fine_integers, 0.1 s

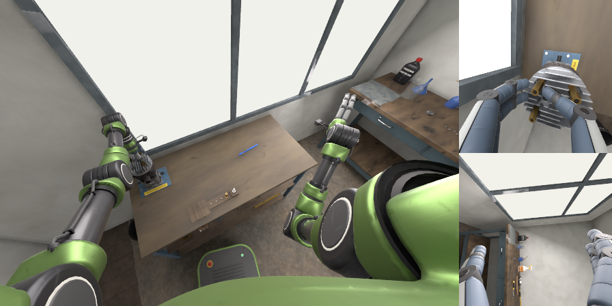R 547 -614 535, 77 -64 0, 0 0 100, 126, tips 0 -87 139, 12 86 140, -12 85 140. L 721 363 281, 27 6 -96, -92 -27 -28, 20, tips 0 19 146, 12 -18 147, -12 -18 146. Base. Camera 106 -16 1029, 56 -12 -82, -22 -98 0
54741,-61384,53537,14593,6831,6825,12610,0,-8685,13890,1152,8556,13955,-1151,8537,13989,72096,36251,28053,-23263,17526,-2692,2027,0,1933,14573,1152,-1816,14691,-1152,-1793,14605,0,0,0

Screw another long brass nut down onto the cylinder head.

54746,-61384,53541,14602,6829,6824,12564,0,-8680,13895,1151,8657,13878,-1152,8553,13926,72141,36245,27977,-28047,10376,-2958,2080,0,1953,14583,1151,-1803,14696,-1151,-1763,14567,13,7,-1
